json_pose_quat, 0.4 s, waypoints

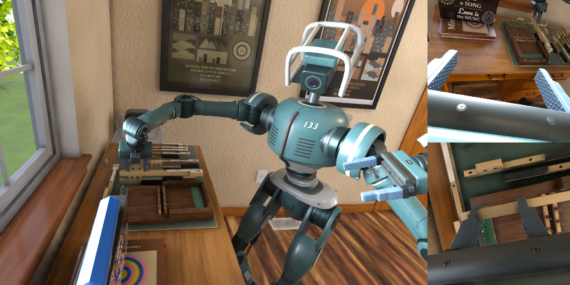R 535 -367 138, -19 -37 -91, -88 47 -1, 51. L 299 291 357, 59 -70 -41, -74 -67 9, 110. Base. Camera 919 441 631, -64 -67 -39, -75 65 11
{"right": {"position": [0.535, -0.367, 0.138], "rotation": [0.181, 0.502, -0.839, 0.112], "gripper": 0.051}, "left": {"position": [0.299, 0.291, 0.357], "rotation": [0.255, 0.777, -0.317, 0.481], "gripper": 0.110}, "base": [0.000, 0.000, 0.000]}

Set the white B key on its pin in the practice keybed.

{"right": {"position": [0.535, -0.367, 0.122], "rotation": [0.182, 0.502, -0.838, 0.111], "gripper": 0.040}}
